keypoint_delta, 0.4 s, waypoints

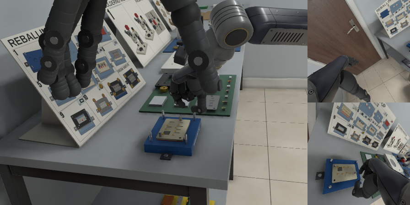R 52 326 660, 1 100 -1, -61 1 79, 13, tips 17 26 107, 18 65 108, 6 44 74, -10 40 66, -22 38 60. L -20 88 247, 0 100 0, 96 0 -29, 96, tips 15 12 123, 21 -106 124, 4 -106 125, -13 -107 122, -28 -104 102. Base. Camera 390, -4 41 91, 100 9 0

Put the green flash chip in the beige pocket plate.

R524501524504500517496500484t500504497i502489496m500500498r500500498l501501498 L500500500500500500500500500 B500500500
